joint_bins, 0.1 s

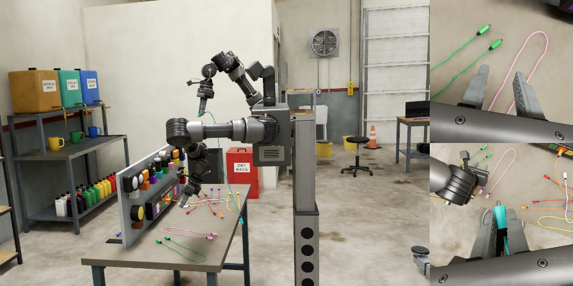R joints 148 0 -93 97 -71 43 -12, 389 54 1412, 21 12 -97, 48 -87 0, 15. L joints 97 22 -127 129 -65 -45 14, 478 201 983, 50 0 -87, 0 -100 0, 33. Torso joints 854. Base. Camera 23 1906 1584, 16 -97 -17, -99 -15 -5

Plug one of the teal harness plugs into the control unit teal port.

117 130 127 143 130 110 145 17 128 128 128 128 128 128 128 76 128 128 128 128
